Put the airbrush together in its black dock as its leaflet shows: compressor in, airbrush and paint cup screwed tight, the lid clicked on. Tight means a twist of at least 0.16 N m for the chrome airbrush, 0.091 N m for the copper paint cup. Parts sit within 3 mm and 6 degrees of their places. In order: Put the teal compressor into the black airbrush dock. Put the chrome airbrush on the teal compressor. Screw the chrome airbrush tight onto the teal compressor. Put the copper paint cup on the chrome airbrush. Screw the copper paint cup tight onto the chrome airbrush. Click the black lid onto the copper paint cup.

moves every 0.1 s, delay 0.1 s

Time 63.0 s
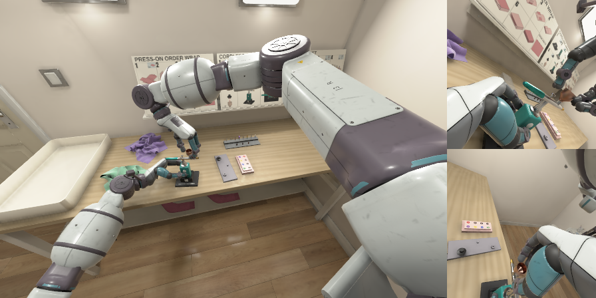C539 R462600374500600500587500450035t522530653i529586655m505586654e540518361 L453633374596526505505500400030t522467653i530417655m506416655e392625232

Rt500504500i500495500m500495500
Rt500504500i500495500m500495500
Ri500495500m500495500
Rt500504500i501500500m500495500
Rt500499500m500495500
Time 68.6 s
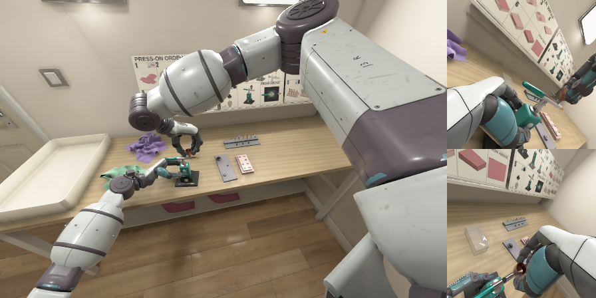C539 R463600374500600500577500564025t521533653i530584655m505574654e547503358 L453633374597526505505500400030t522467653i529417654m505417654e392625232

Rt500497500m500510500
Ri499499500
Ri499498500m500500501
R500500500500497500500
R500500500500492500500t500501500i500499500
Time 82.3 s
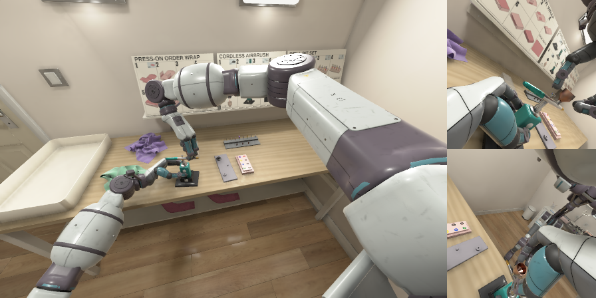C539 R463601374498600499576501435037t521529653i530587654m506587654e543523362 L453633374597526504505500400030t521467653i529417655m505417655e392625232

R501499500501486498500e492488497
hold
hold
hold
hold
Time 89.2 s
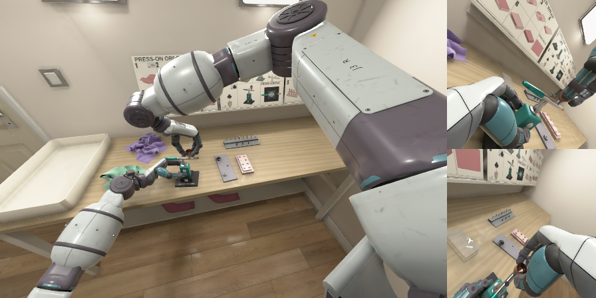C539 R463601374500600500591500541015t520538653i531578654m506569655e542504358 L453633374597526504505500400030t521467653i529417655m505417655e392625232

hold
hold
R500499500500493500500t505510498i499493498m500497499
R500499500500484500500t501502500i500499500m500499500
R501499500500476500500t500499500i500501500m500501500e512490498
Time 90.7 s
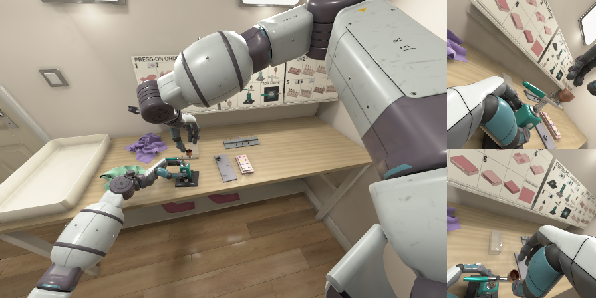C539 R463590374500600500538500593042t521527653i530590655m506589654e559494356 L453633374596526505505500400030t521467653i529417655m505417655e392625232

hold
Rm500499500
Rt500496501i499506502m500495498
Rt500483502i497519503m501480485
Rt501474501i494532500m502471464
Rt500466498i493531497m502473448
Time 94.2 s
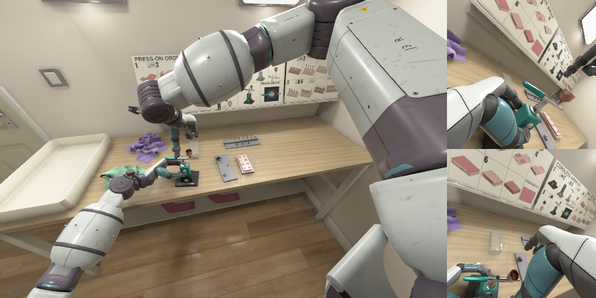C539 R463590374499600500537500593085t522486652i522629653m508555593e563495356 L453633374596526504505500400030t521467653i530417654m505417654e392625232

R532504520505493522500t500515501i500485501e579516493
R535508522505492524500t500512500i500488500e586525488
R535513523506491525500t499510500i499489500e589539483
R535515524506491525500t499510500i499490500e590547476
R536518525506492525500t500511500i500490500e583552471
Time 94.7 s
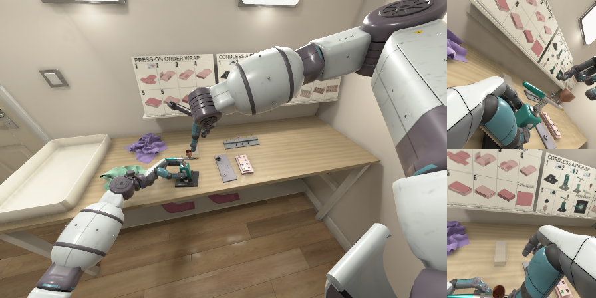C539 R477594386462592507524503597053t521507653i521606654m508555593e605510349 L453633374596526505505500400030t521468653i530418654m506417654e392626232

R539523527506493524500t500511500i500489500e578555466
R543529531506493524500t501510500i501489500e567550463
R544539530504494518500t500510500i501489500
R540542528502497510500t500509500i501489501
R532541525501499505500t500509500i501489501
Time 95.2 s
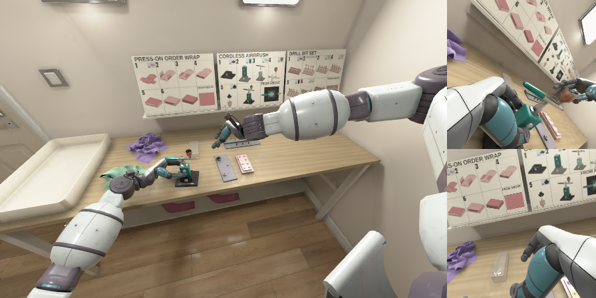C539 R496607401432573507511501599029t521523653i522589654m508554593e633531334 L453632374596526505505500400030t521468653i530418654m506417654e391625232

R525541520501500502500t500510500i500496500e505515496
R518536514t500509500i500496500e500513500
R511529508t500501499i500495499e499513501
R506520504t501505498i502489497m500500497e500513500
R503509502t500502500i500500499m500499500e501508499
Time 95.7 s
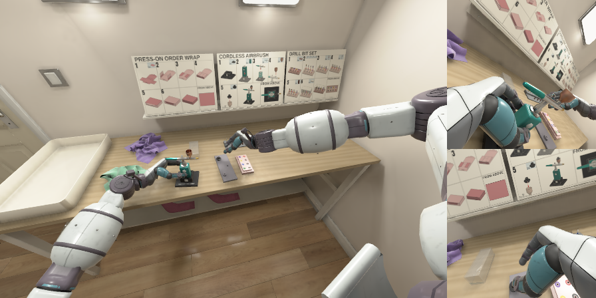C539 R506626409430571507511500599013t521533653i523579655m508555593e634539333 L453633374596526505505500400030t521468653i530418654m506417654e392625232

Rt500503500i500499500m500499500e501504499
Rt501508499i501495499m500500498
Rt501514496i502486496m500500496
Rt500500501i500503501m500501501
Rt499493502i498511503
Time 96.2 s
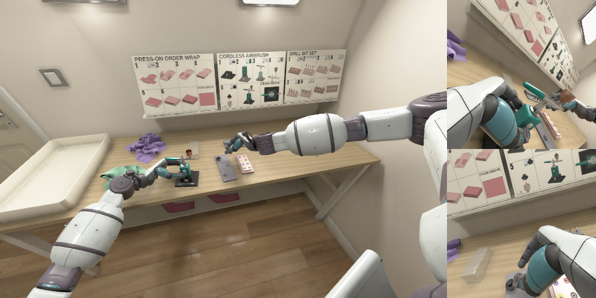C539 R507627409430571508511500599000t523545650i525568651m508554589e635540333 L453633374596526505505500400030t521468653i530418654m506417654e392625232

Ri498512503
hold
R499501500
hold
hold
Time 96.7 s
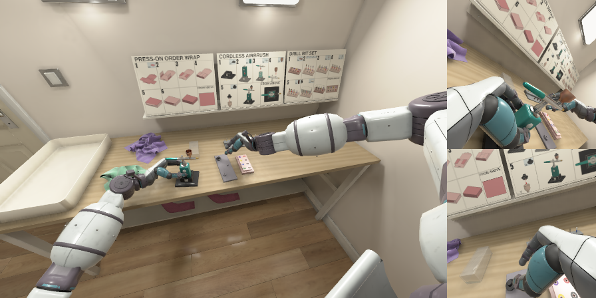C539 R506627409430571508511500599011t521536653i523580655m508555592e634540333 L453633374596526505505500400030t521468653i530418654m506417654e392625232

hold
R493508499
R486517499e489513509
R481522499e484518512
R482523500
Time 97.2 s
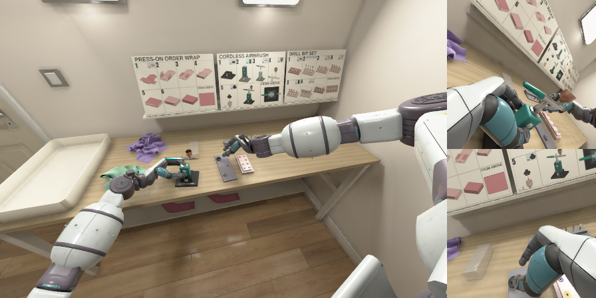C539 R502633409430571507511500599011t521536653i523580655m508555592e630544337 L453633374596526505505500400030t521468653i530418654m506417654e392625232

R485518500
R489514500
R493509500
R494506500
R496506501
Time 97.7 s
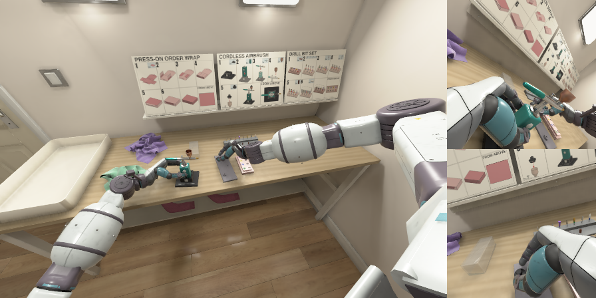C539 R496639409430571508511500599011t521536653i523580655m508555592e625549340 L453633374596526505505500400030t521468653i530418654m506417654e392625232

R496506501 Lt502473492i500518494
hold
hold
hold
hold
Rt500502500i500498500
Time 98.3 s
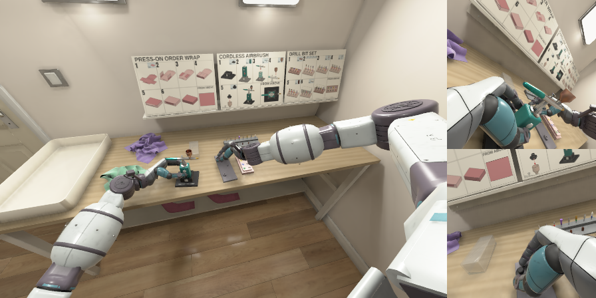C539 R495641409430571508511500599011t521536653i523580655m508555592e624550341 L453633374596526505505500400030t521468653i530418654m506417654e392625232

Rt500505500i501495500
hold
Rt500501500i500499500
Rt500503499i500497499
Rt500505498i500495498m500499496
hold
Rt500504499i501496499m500500496
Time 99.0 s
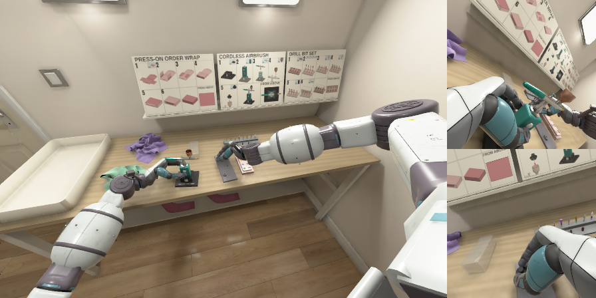C539 R495641409430571508511500599003t522541652i524575654m508554590e624550341 L453633374596526505505500400030t521468653i530418654m506417654e392625232

Rt500504499i501496499m500500496
Rt500504499i501495499m500500496
Rt500505499m500500496
R500500500t500506499i501494499m500500496
R500495500t500507498i501493498
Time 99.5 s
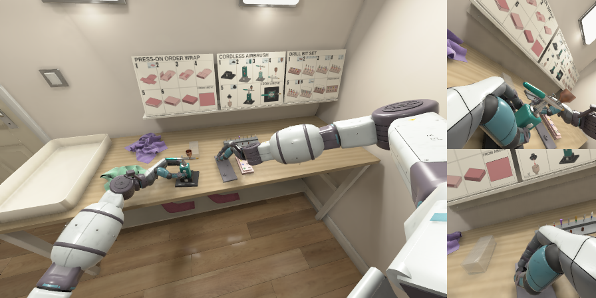C539 R495641409430571508511500599001t523543652i524573654m509555584e624549341 L453633374596526505505500400030t521468653i530418654m506417654e392625232

R499488499t500508498i501491498m500501497
R497478498t500505499i500495499m500501497e503488499
R495471495500499500500t500502500i500498500e505484498
R491462491i500498499m501500500e506483497
R488455486500498500500m500500501e507482496
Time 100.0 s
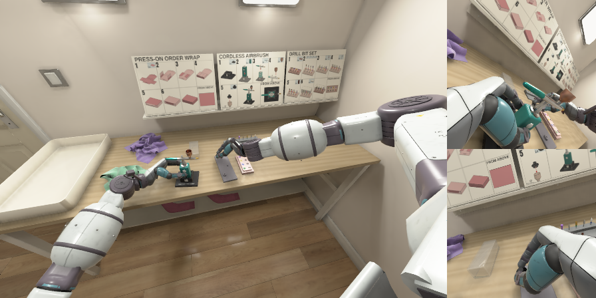C539 R494631407430571507511500599001t522543653i524573655m509556580e626544340 L453633374596526505505500400030t521468653i530418654m506417654e392625232

R482449481500498500500i500497499e504480498
R478447476500498500500t501505499i501496499e502481499
R474449471499497500500t501506498i501494498m500500499e499483501
R472454468499497500500t501507498i501493498e495484504 Lt503473492
R468460464500497499500t501508498i501492498m500500498e488485509
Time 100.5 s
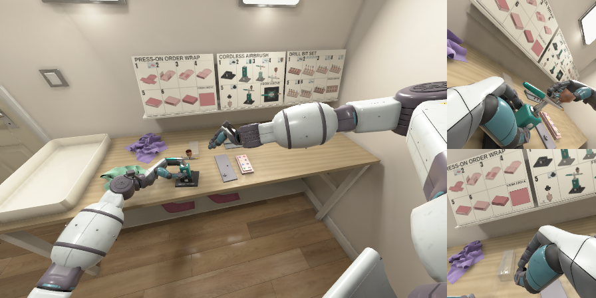C539 R483605395429570505507500600001t522543653i524573654m509556580e626535340 L453633374596526505505500400030t521468653i530418654m506417654e392625232

R465466461500496499500t501509497i501491497e483487512
R466474462500496500500e478487514
R470483466500497500500t501510497i501490497
R478494475499497500500
R486501484t501506499i501494499
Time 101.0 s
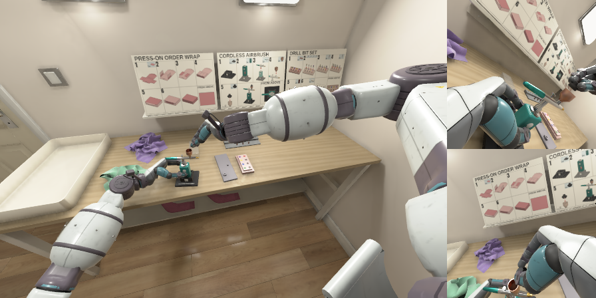C539 R467589376430571502502500600000t522544652i524573654m509556579e617528346 L453632374597526505505500400030t522468653i530417654m506417654e392625232

R494506493t501505499i501495499
R497503497t501503499i501497499m500500501
Rm500500502
Ri500496499
Rm500500502
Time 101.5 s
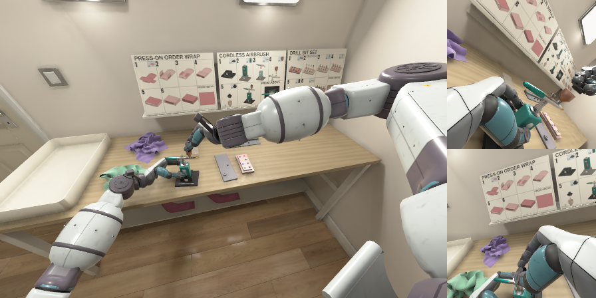C539 R465591373429571500501501600001t522543653i525573655m509555580e615529347 L453632374596526505505500400030t522468653i530417654m506417654e392625232

hold
hold
R501502501
R501503502500500501500
R501503503
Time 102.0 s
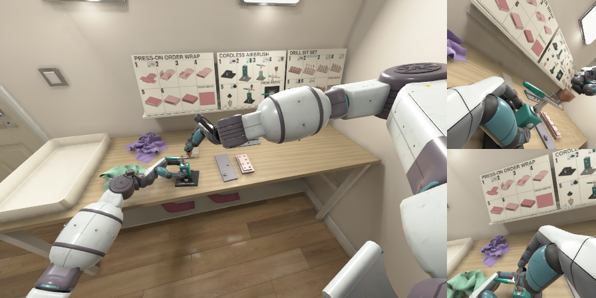C539 R465592373429571500501501600001t522543653i524573655m509555581e615529347 L453632374596526505505500400030t522468653i530417654m506417654e392625232

R501503503
hold
R500501501
hold
hold
hold
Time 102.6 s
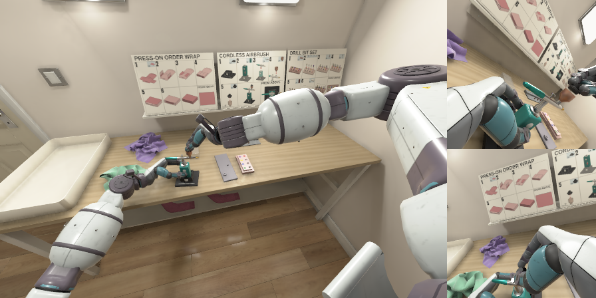C539 R465592374429570500501501600001t522543653i524573655m509555581e615530347 L453632374596526505505500400030t522468653i530417654m506417654e392625232

R500500499501500501500
R499500499
R500502499501500500500
R500503500
R500505500
R500504500
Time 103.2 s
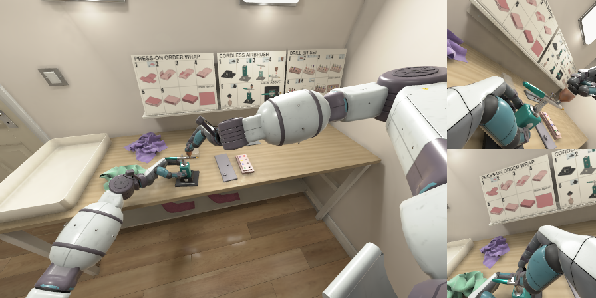C539 R465593374429570501500499600001t522543653i524573655m509555581e615531347 L453632374596526505505500400030t522468653i530417654m506417654e392625232

R500504500
R500504500
R500505500
R500505500t501505499i501495498
R500507500t500506499i501494498m500500499e497499501
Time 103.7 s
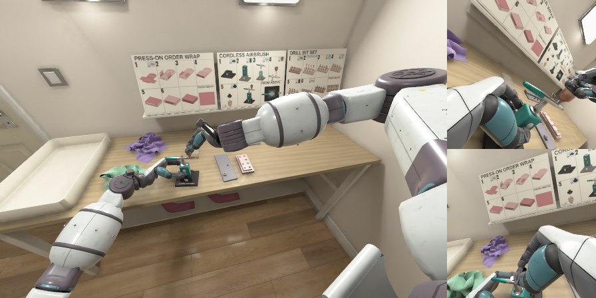C539 R465595374428570501501499600001t523543652i524573655m509555581e615532347 L453632374596526505505500400030t522467653i530417654m506417654e392625232

R500508500t500507499i501493498
Rt499508498i501492498m500500498
Rt499509497i501491497
Rt499510497i501489497
hold
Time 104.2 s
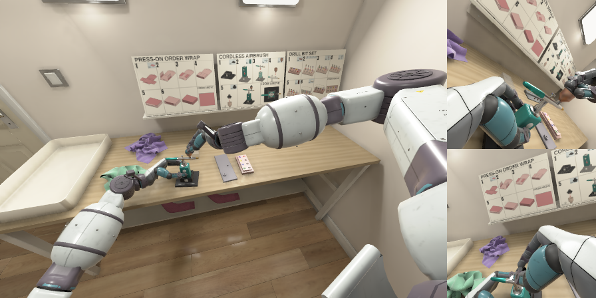C539 R465597375428569501500499600000t524543653i524572655m509555579e615533348 L453633374596526504505500400030t521467653i530417654m505417654e392625233

hold
R499503499t500505499i501495499 Lt501486497i500509498m500505499
R499500499t500501500i500500499 Lt499500500i500501500m500501500
Rt500499500i500501500 Lt500501500i500499500m500499500
R499500500
R499496500t500499500i500501500 Lt500500499i500499500m500499500
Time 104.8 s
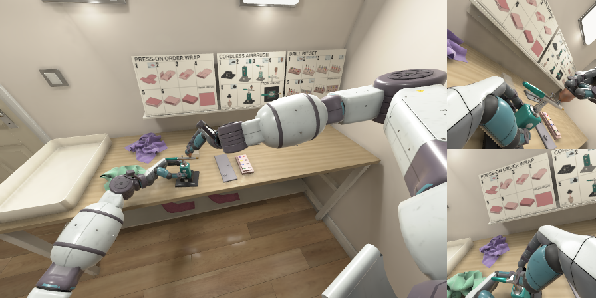C539 R465596375428570501501499600002t524542653i524574655m509555579e615532347 L453633374596526505505500400034t521470653i530415654m505415655e392625232

R500491500t500498500i500501500 L499500500t500501500m500499500
R500486500t500495500i499505500m500500501 L495499499t500505500i500495500m500495500
R503483500t499491500i499509500m500499506 L489497498t500509500i500490500m500492500
R511483500t499491500i499510500m500499505 L483495497t500510500i500488500m500490500
R522485499t498494500i499507500m500499509e525496484 L479494496t500510500i500489500m500489500
